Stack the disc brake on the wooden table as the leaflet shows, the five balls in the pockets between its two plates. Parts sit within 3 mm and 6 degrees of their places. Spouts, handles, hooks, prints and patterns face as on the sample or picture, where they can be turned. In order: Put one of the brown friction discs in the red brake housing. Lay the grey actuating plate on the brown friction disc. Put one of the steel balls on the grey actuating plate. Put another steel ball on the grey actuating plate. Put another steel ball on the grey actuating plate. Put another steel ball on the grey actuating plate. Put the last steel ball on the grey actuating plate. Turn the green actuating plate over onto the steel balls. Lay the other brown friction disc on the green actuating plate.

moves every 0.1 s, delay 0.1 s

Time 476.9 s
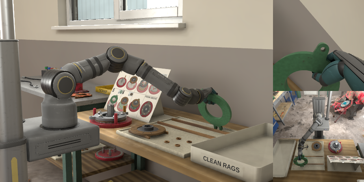C510 R587574635558568545553427542000t511534602i519541603m504540601e479526607

R499473500i499496498m500495497
Ri499497499
Ri499498499m499494495
hold
R498495498t504522490i499496498m500496497
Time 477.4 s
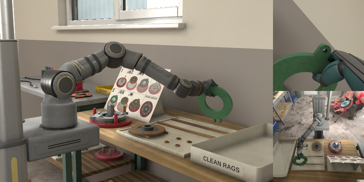C510 R587567636558567546553426542000t511534602i518541603m505540601e477521606

Rm499496498
R496495498500499500500i500496499
R493494499499497501500m500495497
R487492501497494502500i500497499
R479490502495489504500
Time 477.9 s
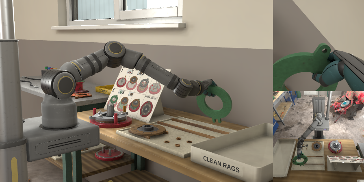C510 R586567636557568546552427543000t511533602i519541603m505540602e477521606

R472488503493485506500e493487501
R468487503492483508500e492485500
R465487504491481508500m498495497
R465486504490481508500
R464486504490480508500
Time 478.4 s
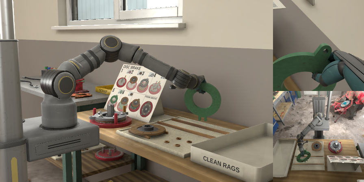C510 R573564638539578549546437563000t512534602i519541603m505541602e474515606

R465486504489480508500i499498499
R465487505489480507500
R465487506488480505500i499497499
R465486507488480504500
R466486507487480504500
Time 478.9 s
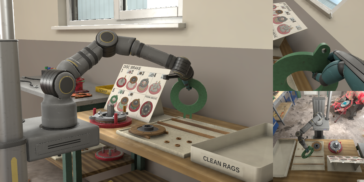C510 R558560641517589543530454583000t512535602i519542603m504541602e470510606

R467486507487481503500
R467486508487481503500t502519491m500494496
R467486508488480502500t502520491i499494498m500492495
R467487509488480502500
R467486510488480500500
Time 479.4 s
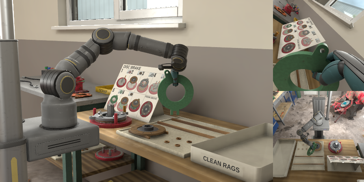C510 R543557644503596528504472596000t512536602i520543604m504541602e467507607

R468486511487481499500
R468486511487481498500
R469487511487481498500i498492497m501492495
R469487512488480497500
R469487512488480497500e487501511
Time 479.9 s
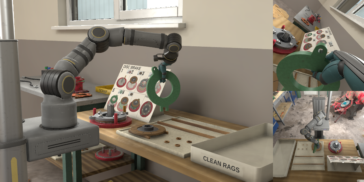C510 R529553649499600509476491597000t512537603i521543604m504540602e462506610

R469488513488480496500e485502512
R469490514488481495500t501520490e484501512
R470491514489481494500i496491496m500491495e483500510
R470492514489481493500e482498509
R471494514490480493500
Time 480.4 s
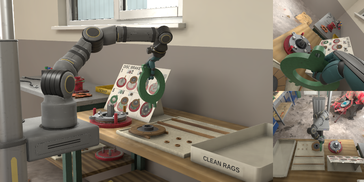C510 R516551654507599492449510585000t512536603i520544605m504541602e455506615

R471495515490480492500
R472496515491480492500
R472496516491481492500i498488495m500490494
R472496516492481491500
R472496516492481490500
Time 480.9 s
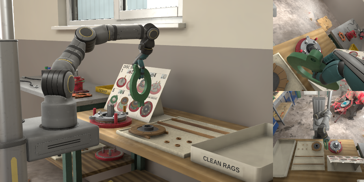C510 R505551661523596482429529564000t512536603i519545605m504540602e447506619

R473496516493481490500
R474496517494481489500t501520490m499491494
R474496517495480489500
R474496517495480489500
R475496517495481488500m500490494
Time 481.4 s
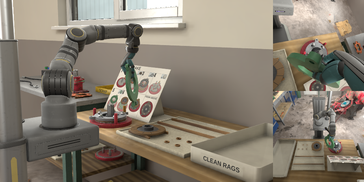C510 R494551669543588482420547537000t511536603i520545605m504541602e436506623

R475496517496481488500
R475496517497481488500t501519491m500489493
R475496516498480488500
R476497517499480488500
R477497517500481487500
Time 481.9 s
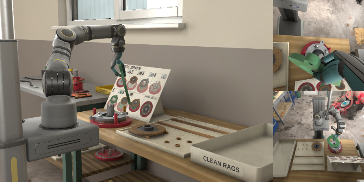C510 R484551677562578493423563510000t512538602i520546605m505541602e424507623

R478497517501481487500t500516492i496486493
R478497517501481487500
R478497517501481487500
R480497516501482488500t500515493i501483493
R483497513501485490500
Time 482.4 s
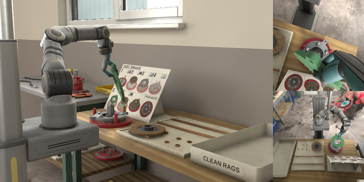C510 R475551686575564514436577490000t512539602i514548605m504540602e413507622

R488497509501489493500t499514494
R492496505501493496500
Ri496484494
R498496499500499499500
hold
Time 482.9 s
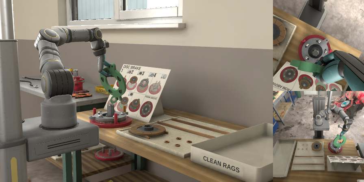C510 R471551690578558525445582483000t512539602i522547606m505540602e407508620

hold
Rt498513494i493483492
hold
R500496498
R500496497
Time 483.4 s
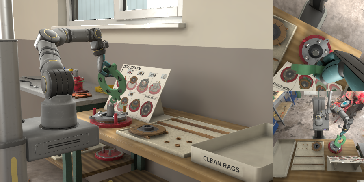C510 R471551690578557524445582482000t512539602i520547605m505540602e407508620

hold
hold
hold
R501498498501502501500
R502500498501505501500
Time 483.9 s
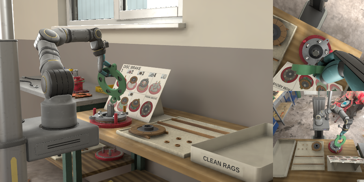C510 R471551690578557524445582482000t512539602i519547605m505540602e407508620

R505505499501510501500
R508510499501514501500
R510515499502516502500
R509518499502515502500m499489492
R507517499502511501500
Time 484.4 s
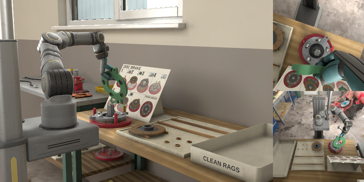C510 R474556690581558511442581493000t512539602i519547605m505540602e409511623

R504515499501506501500
R502508499501502501500
hold
hold
hold
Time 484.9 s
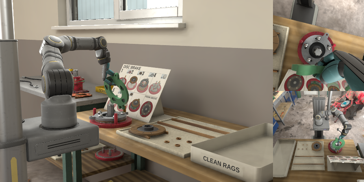C510 R476562690581559505441581498000t512539602i519547605m505540601e410515626

R501500501
R503504502501500501500
R505507503502500501500i497482492
R505508503
R504506501502500501500
R502505499502500502500
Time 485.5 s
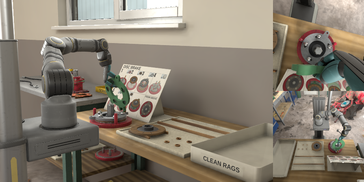C510 R478565691580559506441580499000t512539602i519547605m505540601e412516627

hold
hold
hold
R500498500
hold
hold
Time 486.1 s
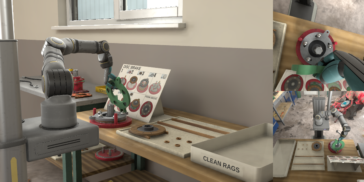C510 R478567691579560507439580500000t512539602i519547605m505540601e412516627

R500498499500498501500
R500502498499495502500t498510496i498486494m499492495
R499503497498491504500t499503499i500495499m500497499
R497504496497486506500t500499500i500501500m500501500
R496505496497482507500
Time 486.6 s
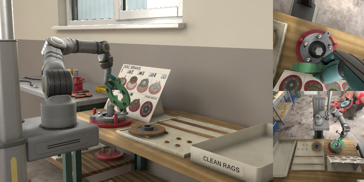C510 R478568691578562510438578496000t513538602i519546605m505540601e412516627

R496506496496480509500t499501500i499499500m500499500
R496506496496479509500t499500500i499499500m500500499
R496506495495479510500t499499499i499499499m500501499
R494505495494480511500t499499499m500502499
R493505495493481512500
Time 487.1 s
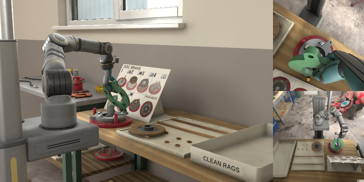C510 R475571690564572527434570473000t514537603i519551606m505542601e415512625

R491504495492482513500t498497500i499498498m500502500
R490503494491483514500t498496500i499499498m499503500
R489504493490484514500m499503500
R489506491490486513500t500496501m499504501
R487509489491489512500t500495502i501500500m500507502
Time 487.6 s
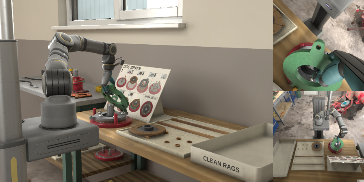C510 R470574688542585532433553447003t512534602i518553604m505546601e421512626

R485513486492493511500t500493502i501501501m501506503
R484517484492496509500t500494502i501501501m501505503
R485520484493498507500t500494501i501501501m501503502
R487522486494499506500i501500500
R489523488494500506500t501497500m500502500
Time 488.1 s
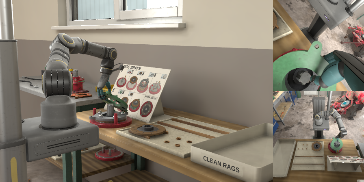C510 R463580682526593526434537435017t512526604i519557606m505554605e421513627

R492522490494500506500i501497499
R494518492495500505500i500496499
R497510495t500499500i500494499m500501500
R499504498498500502500i499491499
Rt500501500i499495499
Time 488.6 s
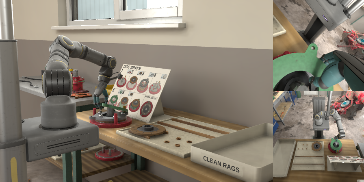C510 R459589678520596520432528433024t513523604i521562606m505556605e421515628

Rt500506499i498494499m500497499
Rt501511497i498492498m500494498
R502499500t501515496i498489498m500492497
R501501499499500501500t501512497i498490499m500493498
R500504499498500502500t501508498i499493499m500496499
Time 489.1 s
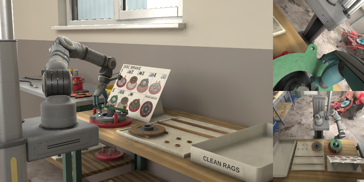C510 R458590678519596519431527432021t513525604i521563605m505555605e421516628

R498508499497500503500t500502499i500498500m500499500
R497510499497500503500t500499500i501500500m500501500
R496511499497500503500t500499500i500501500m500501500
R496511497i500499500
R497511497t500500499i499498500m500498500
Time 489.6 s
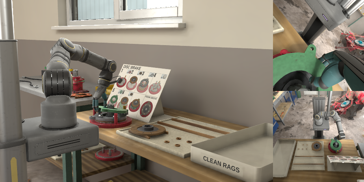C510 R457594677517597516431523432027t513523604i521566606m506559605e422518630

R497509496t500498500i499500500m500500499
R497508495t500491500i499505500m500506499
R497505496t500493500i499502499m500504498
R498502496t500489499i499507499m499507498
R498500497t500494500i500504500
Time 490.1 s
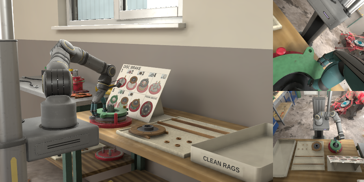C510 R455598676516598515431522431039t513516604i520569605m506566605e421520630

R499500497i500501500
Ri500497501m500500501
Ri500495500
hold
hold
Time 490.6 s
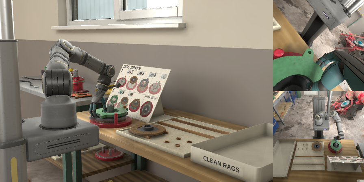C510 R455598675516598515431522431047t512510604i520570606m505569605e420519630

hold
hold
R501500500
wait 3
R500493500
R500485499
R500473498500503501500
R501464495499507501500
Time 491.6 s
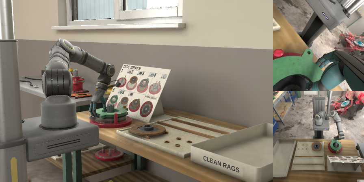C510 R455597676515598515431522431046t512510604i520568605m505569605e420518630

R502462492498513501500
R505465490497518501500
R510477489496521501500
R515488488494522501500
R518496488493523500500
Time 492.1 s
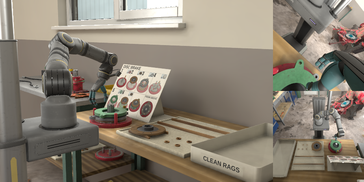C510 R456582672517598509418519446046t512510604i520568605m505569605e421511626

R519499488493523499500
R519500488493522499500e508505503
R519500488493522499500e509506504
R520500488494522500500
R520500488494522500500
